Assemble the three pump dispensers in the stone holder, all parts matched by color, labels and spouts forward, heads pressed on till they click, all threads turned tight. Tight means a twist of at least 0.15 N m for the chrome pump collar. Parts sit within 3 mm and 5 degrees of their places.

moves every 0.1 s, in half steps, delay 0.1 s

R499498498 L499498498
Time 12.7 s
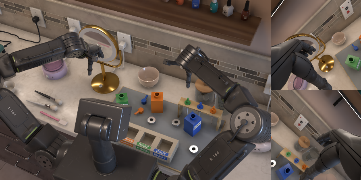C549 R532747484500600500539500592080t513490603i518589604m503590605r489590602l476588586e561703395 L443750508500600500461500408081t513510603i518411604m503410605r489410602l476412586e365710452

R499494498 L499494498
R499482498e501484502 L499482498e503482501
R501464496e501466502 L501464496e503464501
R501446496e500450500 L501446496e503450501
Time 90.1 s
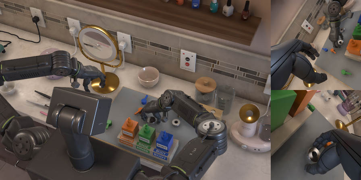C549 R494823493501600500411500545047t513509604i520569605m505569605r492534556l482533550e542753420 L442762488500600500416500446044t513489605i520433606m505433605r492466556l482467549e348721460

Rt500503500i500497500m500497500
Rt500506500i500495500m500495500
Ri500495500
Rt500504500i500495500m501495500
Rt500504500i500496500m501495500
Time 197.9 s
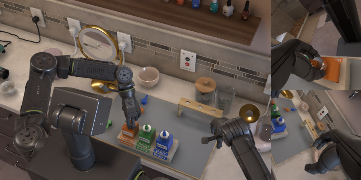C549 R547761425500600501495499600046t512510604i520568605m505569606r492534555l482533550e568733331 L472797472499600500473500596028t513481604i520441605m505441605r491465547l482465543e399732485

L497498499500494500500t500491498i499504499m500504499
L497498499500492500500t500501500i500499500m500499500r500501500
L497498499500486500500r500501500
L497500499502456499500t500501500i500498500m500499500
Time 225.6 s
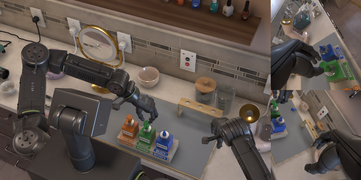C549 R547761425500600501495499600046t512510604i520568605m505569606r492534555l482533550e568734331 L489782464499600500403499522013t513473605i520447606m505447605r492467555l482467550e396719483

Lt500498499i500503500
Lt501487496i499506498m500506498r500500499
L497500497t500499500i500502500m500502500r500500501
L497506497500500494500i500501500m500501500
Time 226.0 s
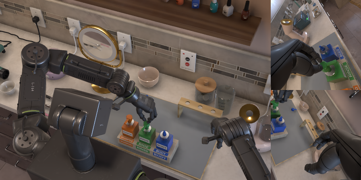C549 R547761425500600501495499600046t512510604i520568605m505569606r492534555l482533550e568734331 L489782464499600500403499522000t513464603i520453605m505453605r492467555l482467550e396719483

L495512498500500489500r500500501
L495514498498500490500
L495512498t500501500e498508501
L497510497e504502500
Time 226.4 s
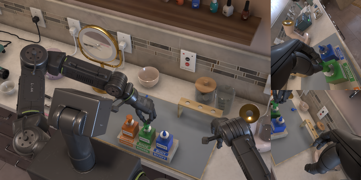C549 R547761425500600501495499600046t512510604i520568605m505569606r492534555l482533550e568734331 L489784463504600499403504522003t513468605i520453605m505453605r492467556l482467550e395720483

L497514499
L497518499
L497520499
L497524499m500499502
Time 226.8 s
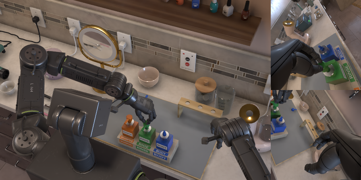C549 R547761425500600501495499600046t512510604i520568605m505569606r492534555l482533550e568734331 L489785463505600499403505522003t512469605i520454605m505454604r492467556l482467550e395720483

L497526499m500498502
L497526499t500498499i500498501
Lt501498499m500497502
hold
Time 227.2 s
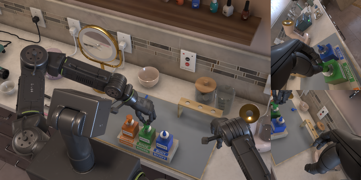C549 R547761425500600501495499600046t512510604i520568605m505569606r492534555l482533550e568734331 L489786463505600499403505522003t512470604i520454605m505455604r492467556l482467550e395721483

Li500497501m501496502
Lm501496503
Lt502498500i501497501
L497514499t502498500
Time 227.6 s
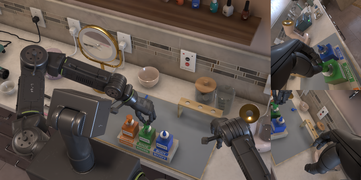C549 R547761425500600501495499600046t512510604i520568605m505569606r492534555l482533550e568734331 L489786463505600499403505522003t512469604i519454605m505454605r492467556l482467550e395721483

L497508499m500495503
L497500499t502498500i501497501
hold
Lt503498500
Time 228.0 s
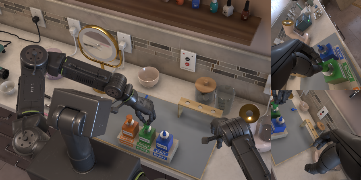C549 R547761425500600500495500600046t512510604i520568605m505569606r492534555l482533550e568734331 L489786463504600499403505522003t512468604i520452606m505453605r492467556l482467550e395721483

Lt502499500i500501500
hold
Li499502499
hold
L497500497t500503500i500498499m501495500
L497494497t499510500i500492500m501488500
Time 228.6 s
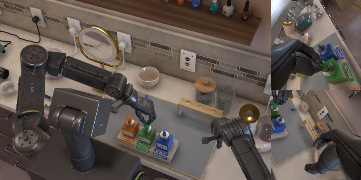C549 R547761425500600501495499600046t512510604i520568605m505569606r492534555l482533550e568734331 L489785463504600499403505522003t514468604i520453605m505451606r492467556l482467550e395721483

L499490496t499516500i500486500m500481499
L499490498t499515500i500486501m500486499
L497494499i500491500m499495499
Lm500501500
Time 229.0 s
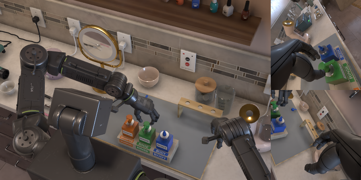C549 R547761425500600501495499600046t512510604i520568605m505569606r492534555l482533550e568734331 L489784463504600499403504523034t513483604i520439605m506434605r492467556l482467550e395720483

Lt500501500
hold
Lt500503500i500497500m500498500
L497498499500498500500
L497498499500496500500i500497500
hold
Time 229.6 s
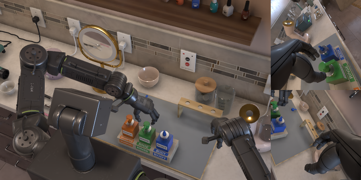C549 R547761425500600501495499600046t512510604i520568605m505569606r492534555l482533550e568734331 L489784463504600499403504522040t513487604i520435605m506434606r492467556l482467550e394720483

L497496499502496499500
L499490503500492500500
L497484510500484500500
L497482520500474500500
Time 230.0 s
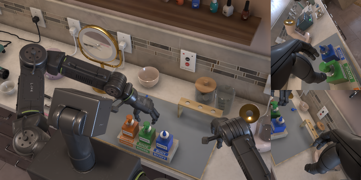C549 R547761425500600501495499600046t512510604i520568605m505569606r492534555l482533550e568734331 L489783464504600499402504519042t513488604i520433605m506434606r492467556l482467550e394719483

L495486530500464500500e493480494
L495490536498458501500e496482495
L495494541498454501500e499490496
L495496543498454501500e499496498
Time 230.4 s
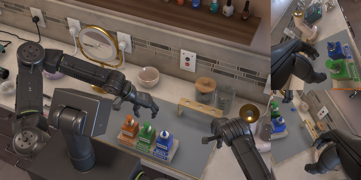C549 R547761425500600501495499600046t512510604i520568605m505569606r492534555l482533550e568734331 L489781468504600499400504500042t513488604i520433605m506434606r492467556l482467550e393716482

L495498543500454500500
L495498543500454500500
L495500543500452500500
L495502543498452501500
